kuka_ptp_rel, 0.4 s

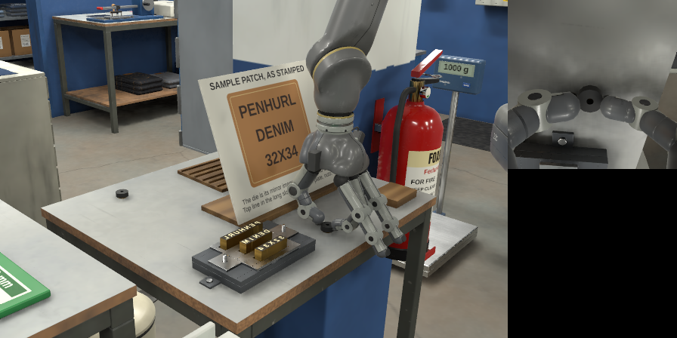R joints 48 36 29 137 -63 23 -122, 391 -124 12, 0 0 -100, -85 53 0, 17, tips 0 -23 158, 30 117 164, 0 17 160, -30 118 163. Torso joints 792. Base. Camera 418 760 446, 11 -93 -35, -99 -12 1

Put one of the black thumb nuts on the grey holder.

PTP_REL {A1 5.51, A2 -3.66, A3 6.29, A4 0.70, A5 5.35, A6 4.29, A7 -7.20}
GRIP(2.0)
SET_ring({ring_x 0.0, ring_y -3.0, ring_z 1.6})
